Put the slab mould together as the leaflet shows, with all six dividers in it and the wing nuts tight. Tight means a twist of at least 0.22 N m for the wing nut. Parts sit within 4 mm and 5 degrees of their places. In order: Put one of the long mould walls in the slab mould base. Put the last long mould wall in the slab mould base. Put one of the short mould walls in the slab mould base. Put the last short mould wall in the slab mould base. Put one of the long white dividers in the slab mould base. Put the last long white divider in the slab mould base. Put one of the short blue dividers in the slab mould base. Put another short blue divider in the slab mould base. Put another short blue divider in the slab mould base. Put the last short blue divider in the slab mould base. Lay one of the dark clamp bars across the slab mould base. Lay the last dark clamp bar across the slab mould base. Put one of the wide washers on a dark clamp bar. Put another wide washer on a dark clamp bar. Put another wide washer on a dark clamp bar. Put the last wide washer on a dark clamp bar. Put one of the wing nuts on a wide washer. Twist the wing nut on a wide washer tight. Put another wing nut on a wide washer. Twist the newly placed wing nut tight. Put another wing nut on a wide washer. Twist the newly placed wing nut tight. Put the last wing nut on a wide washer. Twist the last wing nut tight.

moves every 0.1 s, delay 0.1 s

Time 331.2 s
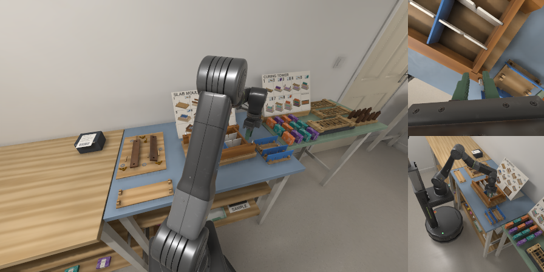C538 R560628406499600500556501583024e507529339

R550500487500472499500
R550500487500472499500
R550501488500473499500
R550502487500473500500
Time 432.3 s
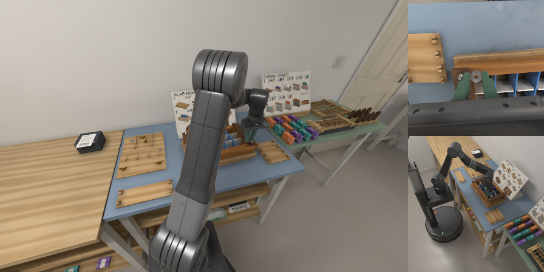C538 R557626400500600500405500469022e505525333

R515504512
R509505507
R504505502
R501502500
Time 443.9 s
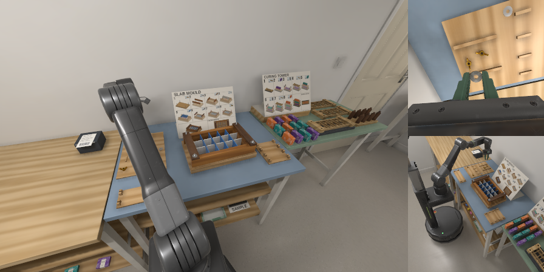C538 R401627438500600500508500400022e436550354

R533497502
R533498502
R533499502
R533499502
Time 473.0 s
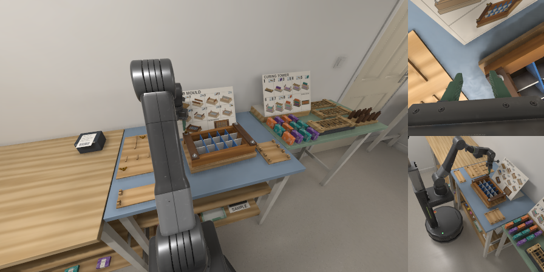C538 R463631431500600500598500482050e466532347

R517499495
R513499489
R507499482
R501499478
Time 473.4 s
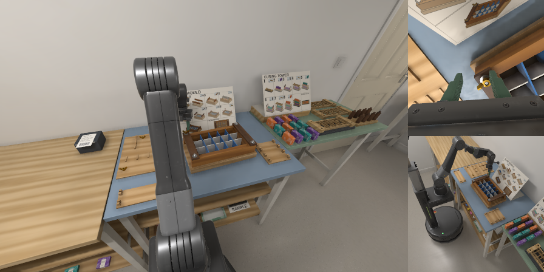C538 R467631428500600500598500483049e468531345

R496500476
R491500481
R486499491
R484499499
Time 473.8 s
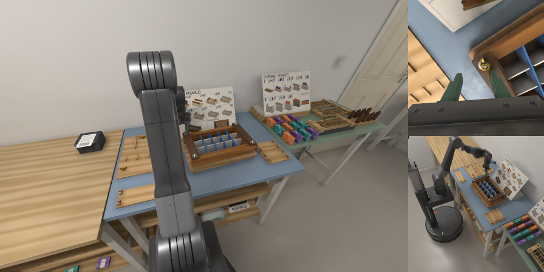C538 R465631420500600500598500483050e468527340

R484500503
R487500508
R494499515
R500499520
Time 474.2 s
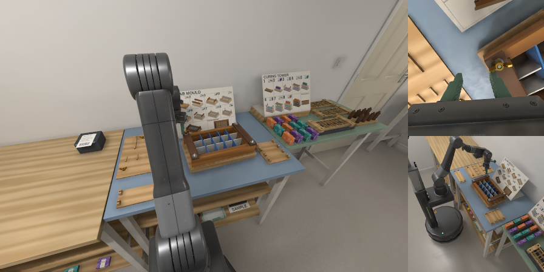C538 R459631423500600500598500483050e465528341

R505500521
R510499516
R514499508
R516499500
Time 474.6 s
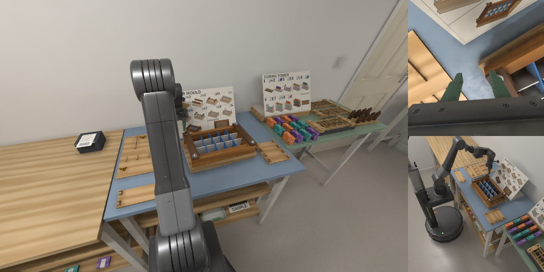C538 R462631430500600500598500482050e466532347

R516499495
R513499489
R507499482
R501499478
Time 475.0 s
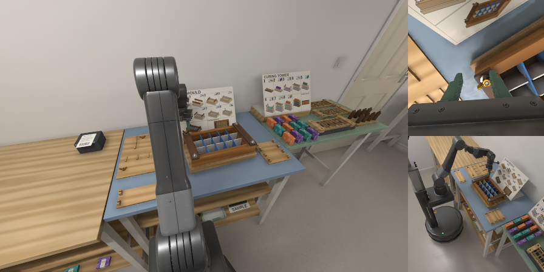C538 R467631427500600501598500483050e468529344

R496500476
R491500482
R487499491
R485499498500499500500
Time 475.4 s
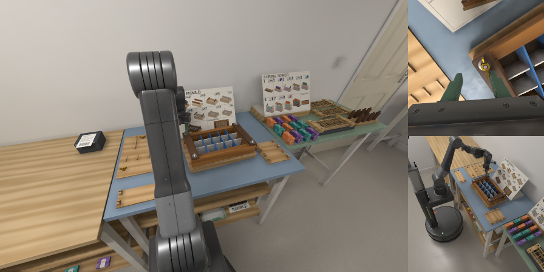C538 R465631420500600500598500483050e468527340

R484500502
R486500509
R493499516
R500499520
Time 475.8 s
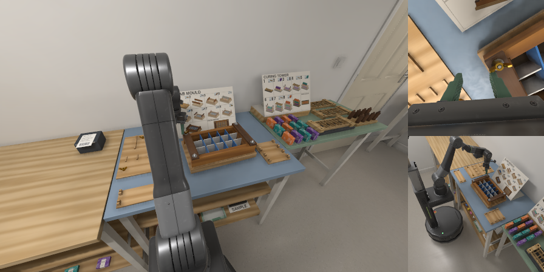C538 R459631423500600500599500483050e465528341

R505500520
R509500516
R514499508
R516498500
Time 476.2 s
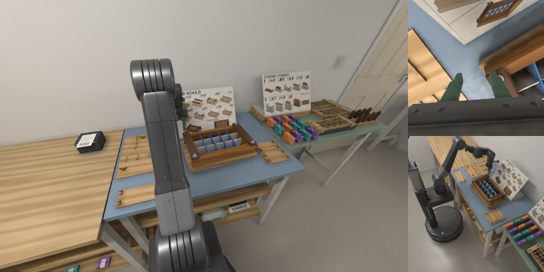C538 R462632430500600500599500483050e465532347

R517499495
R513499495
R507499497
hold
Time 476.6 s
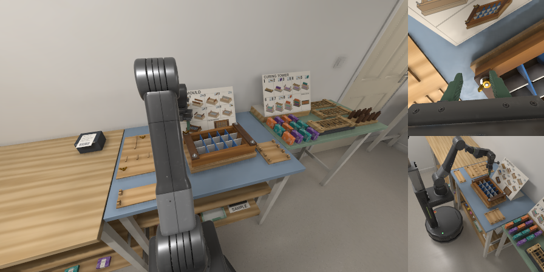C538 R467631429500600500599500483050e468531346

hold
hold
R500499489
R500499480
R496499476
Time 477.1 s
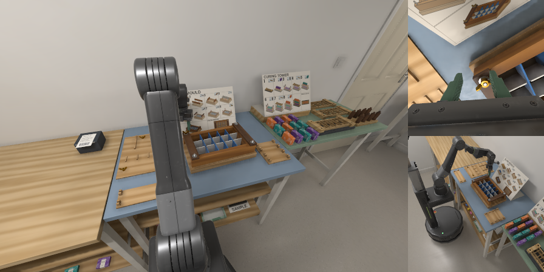C538 R468631428500600501599500484050e468530345

R493499478
R489500485
R485500494
R484500501
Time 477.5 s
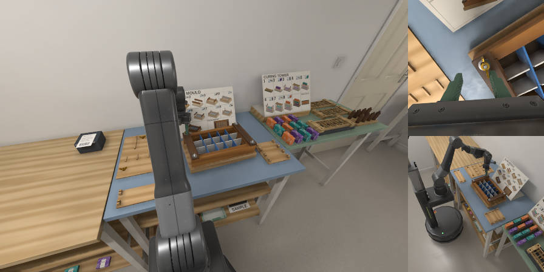C538 R465631420500600501599500484050e468526339

R485500506
R490500512
R496499518
R503499521
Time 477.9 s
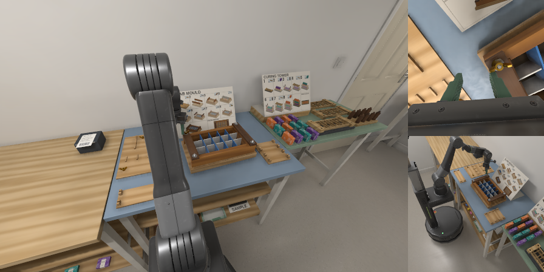C538 R459632424500600500599500483050e465529343

R507499520
R512499512
R515499503
R516499497
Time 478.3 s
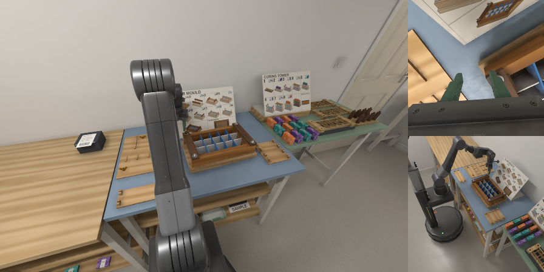C538 R463632430500600500599500483050e467532347

R515499493
R511499486
R506499481
R508500485
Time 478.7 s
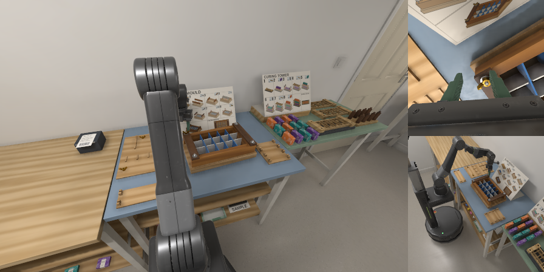C538 R468632427500600501599500484050e469529343

R511500492
R508500497
hold
R500499499
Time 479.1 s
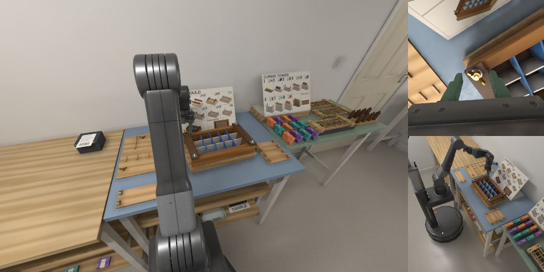C538 R471632424500600500599500483050e470528342

R500499499500500500476
hold
hold
hold
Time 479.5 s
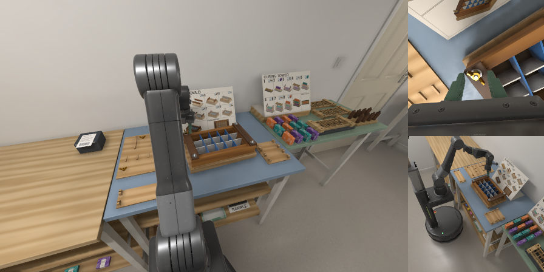C538 R471632424500600500599500483026e470528343

R500499499500503500500
R500499499500517500500
R500499499500532500500
R500499499500540500500
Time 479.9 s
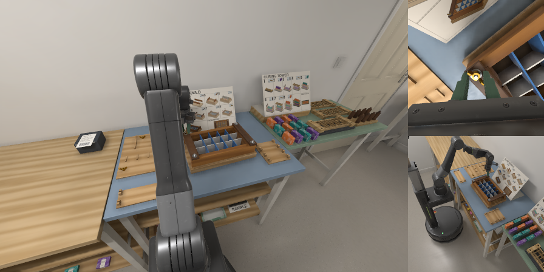C538 R471632424500600500594500466026e470528343

R500499499500542500500
R500499499500537500500
R500499499500530500500
R500499499500527500500
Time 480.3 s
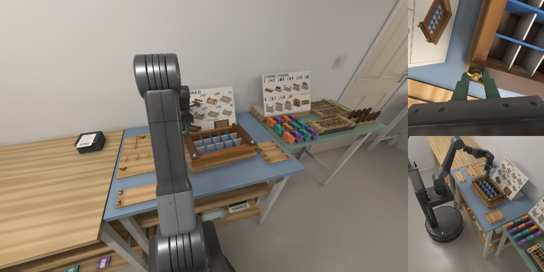C538 R471632424500600500560500420026e470528343

R500499499501526500500
R500499499501526500500
R500499499500526500500
R500499499500526500500
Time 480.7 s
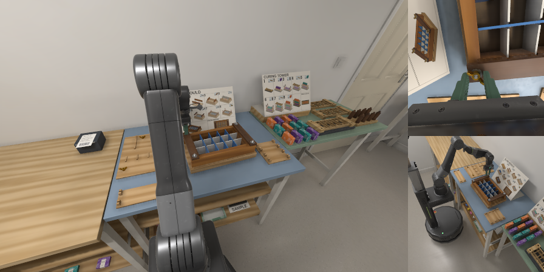C538 R471632424500600500524500403026e470528342

R500499499500525500500
R500499499500519500500
R500499499500513500500
R500499499500510501500
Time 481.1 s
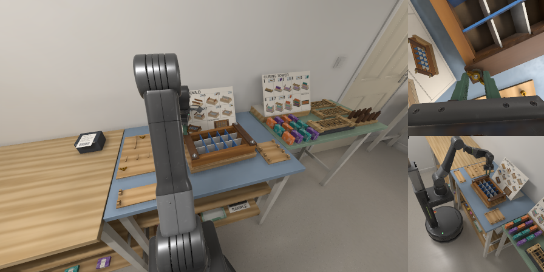C538 R471632424500600500493500400027e470528343

R500499499500500500500
hold
hold
hold
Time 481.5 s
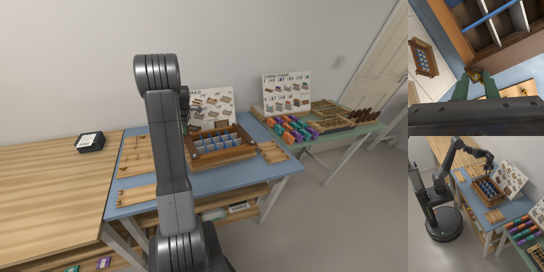C538 R471632424500600500491500400026e470528343

hold
R500491499500500500518
R497483500500500500504
R484480503501499500500
R467481507501497500500
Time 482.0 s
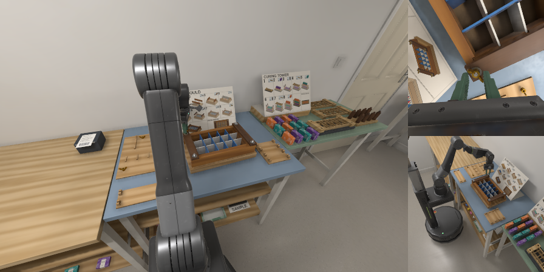C538 R470628424501600500492500400030e470528342

R456490510500495500500
R452497511500495500500
R451498511500495501500
R451498511500495501500
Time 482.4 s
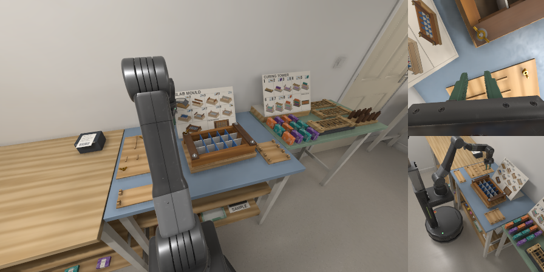C538 R450624429501600500499500400030e462530343

R451499511500495500500
R451500512500494500500
R451500512500494501500
R451502511500494501500
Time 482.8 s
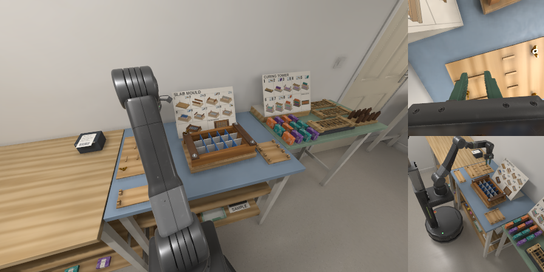C538 R428624435501600500508500400030e452537348

R452506511501495501500
R453511511501495501500
R457519510500495501500
R462527509500495500500
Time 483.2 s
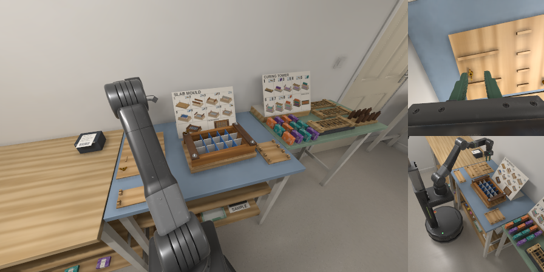C538 R407628440500600500516500401030e440548354

R473532507
R483534503500498501500
R493527501
R498518500
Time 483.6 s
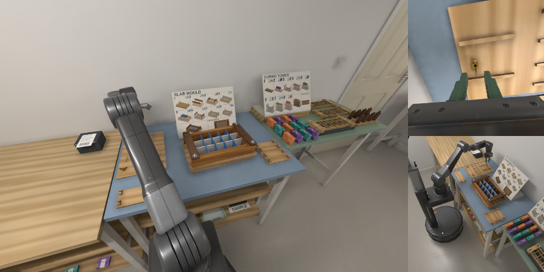C538 R396644443500600499521499402030e431562360

R501508500
hold
hold
R501499499
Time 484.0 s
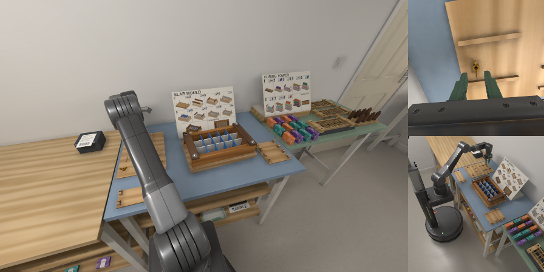C538 R396646443500600500520500402030e431562361

hold
hold
hold
R502499500
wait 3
R501506499
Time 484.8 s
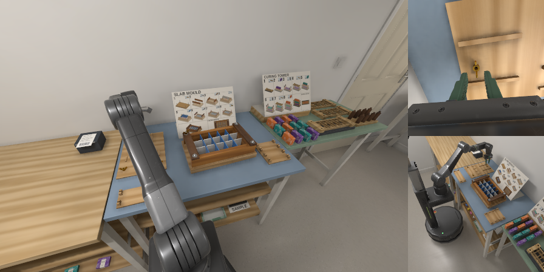C538 R396646443500600500520500402030e431562361

R502514499
R502520499
R501521499
R500517499501500500500
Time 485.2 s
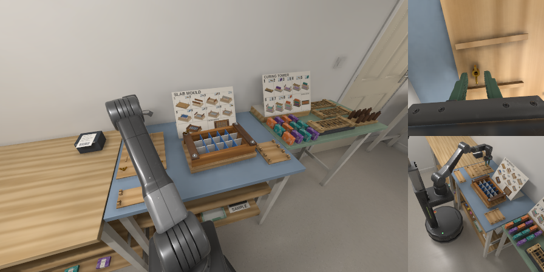C538 R396653443500600500520500402030e430564362

R501511499
R501505499
hold
hold
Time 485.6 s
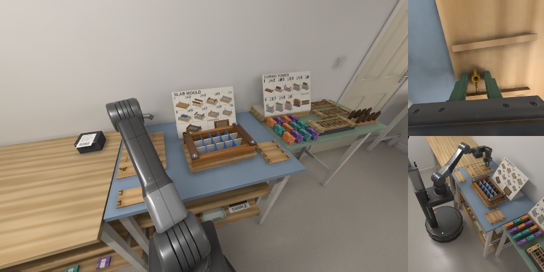C538 R396658443500600500520500402030e430566363

R501498499500500500470
hold
hold
hold
hold
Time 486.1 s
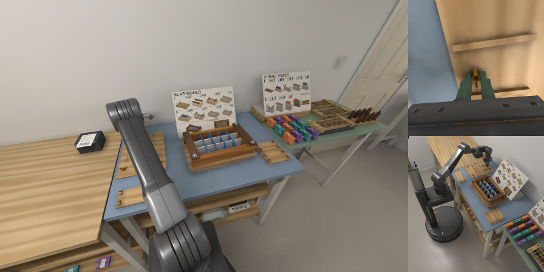C538 R396658443500600500520500402015e430566363

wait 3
R501490500
R502479500
R505468499
R508461499500499500500
R514458500500498500500
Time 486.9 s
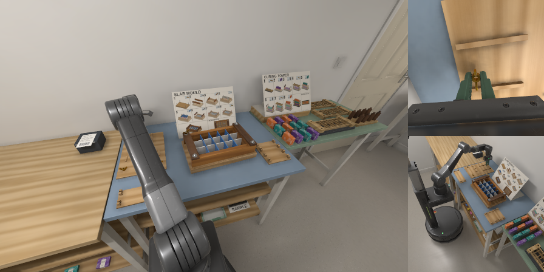C538 R397650443500600500521500402015e431563361

R520461500500497500500
R528466500500495500500
R535471501500494500500
R540479501499494500500
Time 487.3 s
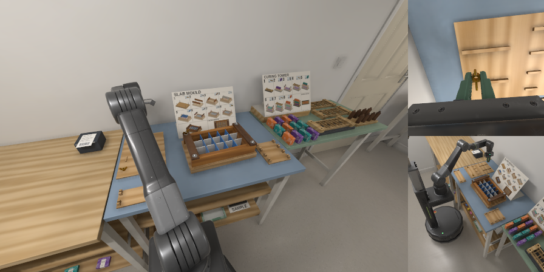C538 R405633444500600501526501403015e437554358

R542485501500493500500
R543491501500493499500
R544495501500493499500
R545498501500492500500
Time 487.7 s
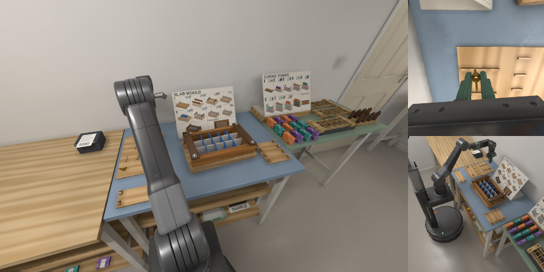C538 R423626444500600500535500406015e447546357

R545498501500492500500
R545498501500493500500
R545499501500493500500
R545499501500493500500
